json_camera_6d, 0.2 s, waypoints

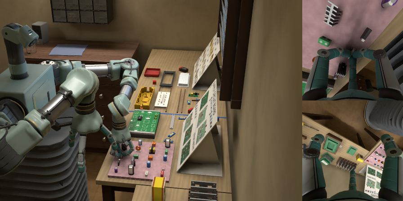R -191 160 1152, 0 89 46, 14 -45 88, 142, tips 0 -82 147, 71 41 147, -71 41 147. L -135 246 1665, 1 89 45, -62 36 -70, 3, tips 0 8 133, 11 -6 133, -7 -3 133. Base. Camera 984, 0 -89 -46
{"right": {"position": [-0.191, 0.160, 1.152], "rotation": [-0.991, -0.061, 0.123, 0.137, -0.453, 0.881], "gripper": 0.142, "thumb": [0.000, -0.082, 0.147], "index": [0.071, 0.041, 0.147], "middle": [-0.071, 0.041, 0.147]}, "left": {"position": [-0.135, 0.246, 1.665], "rotation": [0.784, 0.278, -0.555, -0.620, 0.359, -0.698], "gripper": 0.003, "thumb": [0.000, 0.008, 0.133], "index": [0.011, -0.006, 0.133], "middle": [-0.007, -0.003, 0.133]}, "base": [0.000, 0.000, 0.000]}

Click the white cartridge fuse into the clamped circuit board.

{"right": {"position": [-0.190, 0.160, 1.152], "rotation": [-0.991, -0.060, 0.123, 0.137, -0.452, 0.881], "gripper": 0.142, "thumb": [0.000, -0.082, 0.147], "index": [0.071, 0.041, 0.147], "middle": [-0.071, 0.041, 0.147]}, "left": {"position": [-0.135, 0.231, 1.663], "rotation": [0.783, 0.274, -0.558, -0.621, 0.359, -0.696], "gripper": 0.000, "thumb": [0.000, 0.006, 0.131], "index": [0.008, -0.005, 0.132], "middle": [-0.004, -0.002, 0.131]}, "base": [0.000, 0.000, 0.000]}
